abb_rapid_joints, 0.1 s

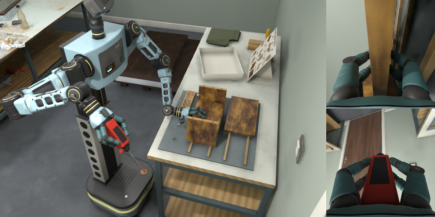R joints 97 106 -74 126 80 -66 -62, 462 -441 510, 74 -6 -67, 9 100 0, 35, tips 18 -27 129, 19 24 130, -19 25 130, -19 -25 130. L joints 32 28 -97 60 -61 -75 143, 539 241 91, 98 17 1, 1 0 -100, 17, tips 18 17 131, 19 -16 131, -19 -16 131, -19 16 131. Torso joints 866. Base. Camera 961 -994 1277, -37 66 -65, 88 47 -3
T_ROB_R: MoveAbsJ [96.7,105.6,-74.4,126.1,80.1,-66.0,-61.8], vmax, fine, tool0;
T_ROB_R: g_MoveTo 34.7;
T_ROB_R: Set_thumb [18.1,-26.6,129.1];
T_ROB_R: Set_index [18.6,24.4,129.5];
T_ROB_R: Set_middle [-18.6,25.0,130.0];
T_ROB_R: Set_ring [-18.6,-24.6,129.6];
T_ROB_L: MoveAbsJ [32.1,27.8,-97.2,59.7,-60.8,-75.3,143.4], vmax, fine, tool0;
T_ROB_L: g_MoveTo 16.6;
T_ROB_L: Set_thumb [18.5,16.8,131.0];
T_ROB_L: Set_index [18.6,-16.0,130.8];
T_ROB_L: Set_middle [-18.6,-16.0,130.7];
T_ROB_L: Set_ring [-18.6,16.2,130.6];
Set_torso [865.5];
Set_base [0.0,0.0,0.0];

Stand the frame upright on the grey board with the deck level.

T_ROB_R: MoveAbsJ [96.7,105.6,-74.2,126.1,80.2,-66.3,-61.8], vmax, fine, tool0;
T_ROB_R: g_MoveTo 19.8;
T_ROB_R: Set_thumb [18.2,4.6,115.2];
T_ROB_R: Set_index [20.6,-20.6,100.5];
T_ROB_R: Set_middle [-16.6,-20.0,102.0];
T_ROB_R: Set_ring [-16.6,19.4,101.6];
T_ROB_L: MoveAbsJ [32.0,27.8,-97.2,59.7,-60.7,-75.3,143.4], vmax, fine, tool0;
T_ROB_L: g_MoveTo 35.2;
T_ROB_L: Set_thumb [18.5,24.8,131.1];
T_ROB_L: Set_index [18.6,-25.8,130.9];
T_ROB_L: Set_middle [-18.6,-25.7,130.8];
T_ROB_L: Set_ring [-18.6,26.1,130.7];
Set_base [0.0,-0.1,0.0];
